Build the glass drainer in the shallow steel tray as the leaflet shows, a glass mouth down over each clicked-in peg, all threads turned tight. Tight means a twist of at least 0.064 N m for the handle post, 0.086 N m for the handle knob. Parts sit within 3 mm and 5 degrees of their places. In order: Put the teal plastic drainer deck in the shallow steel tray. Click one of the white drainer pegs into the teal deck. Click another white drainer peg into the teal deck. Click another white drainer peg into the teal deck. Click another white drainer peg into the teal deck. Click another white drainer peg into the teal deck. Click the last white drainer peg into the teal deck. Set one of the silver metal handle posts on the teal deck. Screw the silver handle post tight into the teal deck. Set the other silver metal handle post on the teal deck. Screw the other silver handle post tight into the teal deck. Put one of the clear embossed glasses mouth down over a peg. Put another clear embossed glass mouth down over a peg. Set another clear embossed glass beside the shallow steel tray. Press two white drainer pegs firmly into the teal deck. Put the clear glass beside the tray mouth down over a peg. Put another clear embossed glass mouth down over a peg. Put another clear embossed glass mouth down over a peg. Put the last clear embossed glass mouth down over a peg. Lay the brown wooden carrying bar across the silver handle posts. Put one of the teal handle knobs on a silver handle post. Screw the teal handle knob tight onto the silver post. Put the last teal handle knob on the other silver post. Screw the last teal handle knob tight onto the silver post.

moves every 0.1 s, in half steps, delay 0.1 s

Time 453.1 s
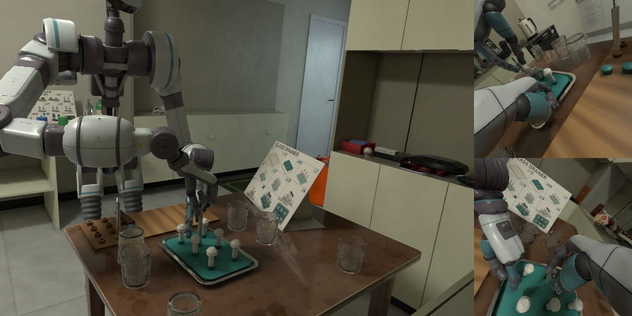C514 R482605504501600500595499530000t509548653i537568654m509555588e347545472 L473633535499600494487506599000t545405617i540364650m508450580e446603673

Rt509508499i495491498
Rt508504500i496496499
Rt508504499
Rt509504499i497497498
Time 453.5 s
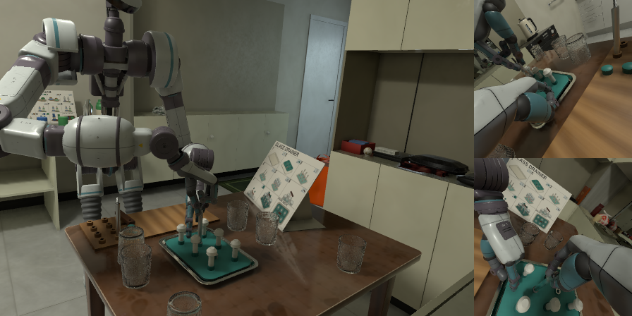C514 R482605504502600500595499530000t511549653i533566655m509555588e347545472 L473633535499600494487506599000t545405617i540364649m508450580e446603673

Rt510505498i496496497
Rt511505498i496496497
Rt511506497i495495497
Rt511507498
